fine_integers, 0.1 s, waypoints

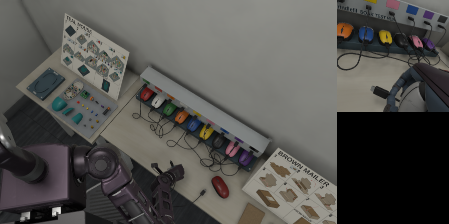R 136 -397 45, 39 9 -91, 21 -98 0, 0, tips 15 32 91, 16 43 92, 6 38 55, -8 35 49, -18 34 45. Base. Camera -166 -300 1293, 43 -9 -90, -16 -99 2
13581,-39737,4493,-30114,-3204,-6352,0,1503,3211,9053,1589,4317,9186,579,3758,5480,-808,3542,4906,-1788,3420,4459,0,0,0

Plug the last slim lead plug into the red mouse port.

14544,-39009,4729,-30194,-2762,-6380,0,1503,3561,8853,1706,3926,8930,576,3750,5511,-810,3553,4881,-1825,3398,4488,7,21,0
